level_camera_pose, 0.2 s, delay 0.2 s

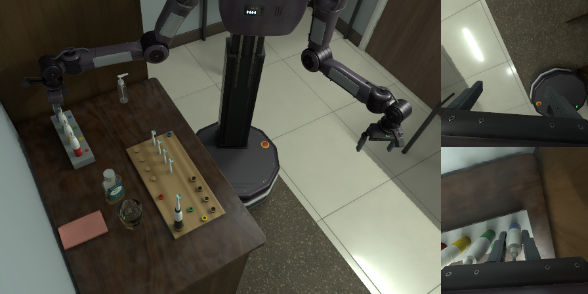R -541 1157 997, -13 99 -4, -36 -1 93, 26. L 660 1149 869, 0 100 0, -100 0 -4, 110. Base. Camera 1256, 6 80 59, 100 -7 0
R365789499487599496464499593026 L665787467500600500400500496110 B500500500

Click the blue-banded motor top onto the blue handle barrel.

R365787499487599496464499593014
